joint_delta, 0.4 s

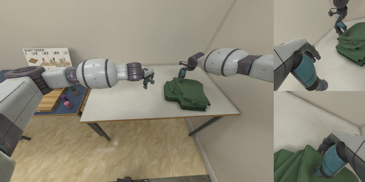R joints 112 40 -115 67 -96 48 -138, 888 -339 69, -25 3 -97, 96 -13 -25, 43, tips 21 26 153, 30 89 154, 6 90 154. L joints 95 39 -86 118 31 -64 69, 694 -25 185, 18 -12 -98, -92 34 -21, 75, tips 21 -10 153, 30 -105 155, 6 -106 154. Torso joints 482. Base. Camera 192 8 662, 65 7 -76, 11 -99 0

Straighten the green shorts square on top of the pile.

R509514491535465486538489t500506500i500494500m500494500 L501500500500500500500501t500500500i500500500m500499500
